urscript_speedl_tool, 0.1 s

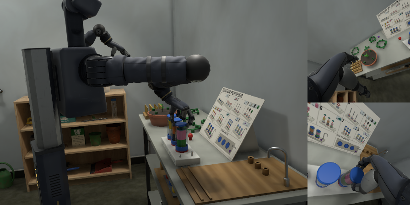R 107 342 1173, 0 100 0, 97 0 -24, 49, tips 15 15 124, 23 78 125, 6 78 125, -10 43 56, -22 42 51. L -212 75 1644, 0 100 0, -94 0 -35, 96, tips 15 12 123, 21 -106 124, 4 -106 125, -13 -107 122, -28 -104 102. Base. Camera 502, -1 20 98, 100 5 0

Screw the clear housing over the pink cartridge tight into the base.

speedl(in_tool([-0.002, 0.000, -0.022, 0.01, 0.03, -0.09]), a=5) # right
rq_move(163) # right
set_thumb([-0.011, -0.090, 0.020]) # right
set_index([0.010, 0.050, 0.010]) # right
set_middle([0.000, 0.040, 0.010]) # right
set_ring([0.000, 0.000, 0.000]) # right
set_little([0.000, 0.000, 0.000]) # right
speedl(in_tool([0.000, 0.000, 0.000, 0.00, 0.00, 0.00]), a=5) # left
rq_move(0) # left
set_thumb([0.000, 0.000, 0.000]) # left
set_index([0.000, 0.000, 0.000]) # left
set_middle([0.000, 0.000, 0.000]) # left
set_ring([0.000, 0.000, 0.000]) # left
set_little([0.000, 0.000, 0.000]) # left
set_base([0.000, 0.000, 0.00])
